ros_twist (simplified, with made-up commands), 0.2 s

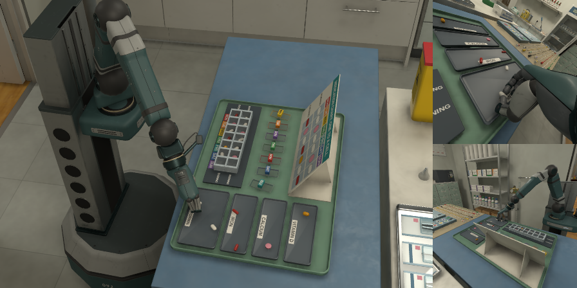R 449 -390 4, 20 8 -98, 45 -89 1, 2, tips 18 33 106, 19 55 106, 6 44 72. Base. Camera 780 -1377 1275, -19 69 -70, 97 23 -3

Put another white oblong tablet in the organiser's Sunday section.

twist: {linear: {x: 0.000, y: 0.000, z: 0.004}, angular: {x: 0.00, y: 0.00, z: 0.00}}
gripper: {position: 0.000}
thumb: {thumb_x: 0.000, thumb_y: 0.000, thumb_z: 0.000}
index: {index_x: 0.000, index_y: 0.000, index_z: 0.000}
middle: {middle_x: 0.000, middle_y: 0.000, middle_z: -0.013}
cmd_vel: {linear: {x: 0.000, y: 0.000}, angular: {z: 0.00}}
